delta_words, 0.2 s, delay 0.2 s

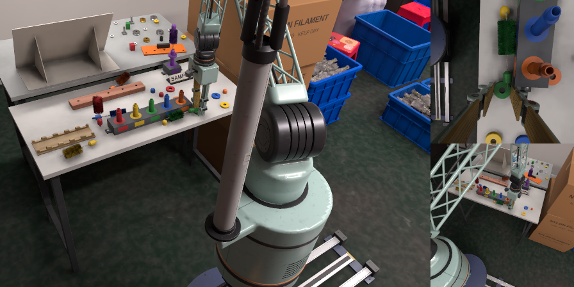R 47 1071 1428, 0 100 0, -50 0 87, 41. Base. Camera 1858, 8 67 74, 99 -11 0

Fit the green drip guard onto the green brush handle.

R right 2 near 4 close 6 B500500500
